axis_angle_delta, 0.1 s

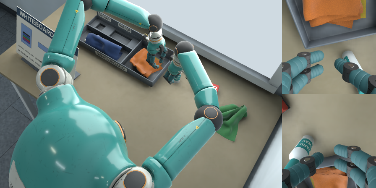R 550 106 134, 6 16 -99, -100 -4 -7, 14, tips 0 -16 146, 12 15 147, -12 15 147. L 549 210 134, 7 -16 -99, 100 4 6, 15, tips 0 17 146, 12 -15 147, -12 -15 147. Base. Camera -80 -410 1264, 34 40 -85, 79 -62 3

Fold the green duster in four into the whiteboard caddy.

right position: 0.2 -0.6 0.1; rotation: -0.41 0.18 -0.89 1.1; gripper: 2.1; thumb: 0.0 -0.5 0.0; index: 0.0 0.4 0.0; middle: 0.0 0.5 0.0
left position: 0.1 -0.6 0.1; rotation: 0.22 -0.10 -0.97 2.1; gripper: 2.2; thumb: 0.0 0.5 0.0; index: 0.0 -0.5 0.0; middle: 0.0 -0.5 0.0
base: 0.0 0.0 0.0
